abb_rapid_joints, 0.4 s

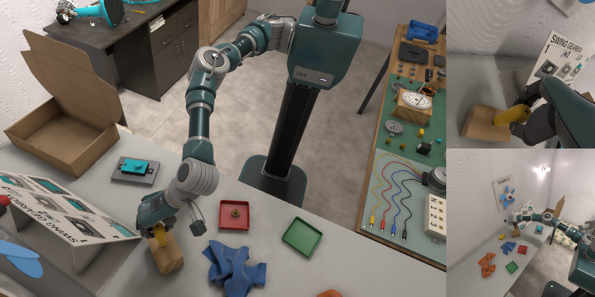R joints 96 18 -112 43 -109 76 -96, 758 -237 952, -4 -3 -100, 58 -81 1, 20, tips 15 28 124, 24 64 125, 6 62 125, -10 43 56, -22 42 51. Torso joints 672. Base. Camera 1000 -4 1645, -62 -20 -76, -36 93 5
MoveAbsJ [95.7,18.2,-112.4,43.2,-109.3,76.2,-96.3], vmax, fine, tool0;
g_MoveTo 19.7;
Set_thumb [15.4,27.9,124.0];
Set_index [24.1,63.5,125.2];
Set_middle [5.9,61.6,124.7];
Set_ring [-10.1,42.6,55.7];
Set_little [-21.9,41.7,50.8];
Set_torso [671.9];
Set_base [0.0,0.0,0.0];

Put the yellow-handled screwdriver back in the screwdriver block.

MoveAbsJ [96.0,18.2,-112.4,43.3,-109.2,76.4,-96.5], vmax, fine, tool0;
g_MoveTo 26.9;
Set_thumb [15.3,23.8,124.2];
Set_index [24.1,66.5,125.5];
Set_middle [5.8,65.7,124.8];
Set_ring [-10.5,42.1,56.2];
Set_little [-21.2,40.8,51.5];
